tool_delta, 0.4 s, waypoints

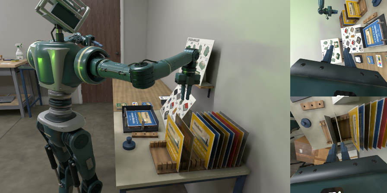R 211 307 849, -2 100 -1, 99 2 16, 15. L -307 130 1307, 87 30 -40, -18 93 31, 33. Base. Camera 651, 1 34 94, 100 -4 0

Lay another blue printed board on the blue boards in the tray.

R477624562500500500500 L501500500 B500500499
